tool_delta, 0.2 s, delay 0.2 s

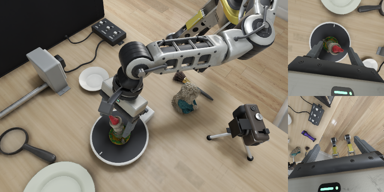R -6 258 816, 0 100 0, -6 0 100, 110. L -40 495 208, -23 94 -25, -74 0 67, 80. Camera 604, 7 86 51, 100 -8 0

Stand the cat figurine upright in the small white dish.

R500500500 L500500502500500500460
